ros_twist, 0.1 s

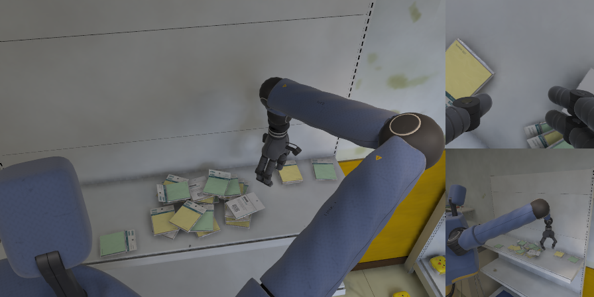R 816 -157 95, 1 0 -100, -95 30 -1, 63, tips 0 -44 177, 15 42 178, -15 42 178. Base. Camera -138 -337 1082, 69 27 -67, 35 -94 -1

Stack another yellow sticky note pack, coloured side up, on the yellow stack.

twist: {linear: {x: -0.178, y: 0.078, z: 0.012}, angular: {x: -0.03, y: -0.05, z: 1.38}}
gripper: {position: 0.063}
thumb: {thumb_x: 0.000, thumb_y: 0.000, thumb_z: 0.000}
index: {index_x: 0.000, index_y: 0.000, index_z: 0.000}
middle: {middle_x: 0.000, middle_y: 0.000, middle_z: 0.000}
cmd_vel: {linear: {x: 0.000, y: 0.000}, angular: {z: 0.00}}
